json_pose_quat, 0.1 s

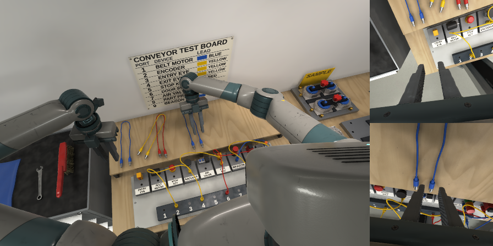R 572 -7 1000, -50 -2 -87, 4 -100 0, 30. L 428 361 1209, -16 3 -99, -17 -99 0, 30. Base. Camera 78 122 1861, 54 -7 -84, -23 -97 -6
{"right": {"position": [0.572, -0.007, 1.000], "rotation": [0.005, 0.966, 0.019, -0.259], "gripper": 0.030}, "left": {"position": [0.428, 0.361, 1.209], "rotation": [0.007, -0.993, 0.085, 0.081], "gripper": 0.030}, "base": [0.000, 0.000, 0.000]}

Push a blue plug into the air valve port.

{"right": {"position": [0.553, -0.009, 0.986], "rotation": [0.004, 0.953, 0.011, -0.304]}, "left": {"position": [0.427, 0.361, 1.209]}}
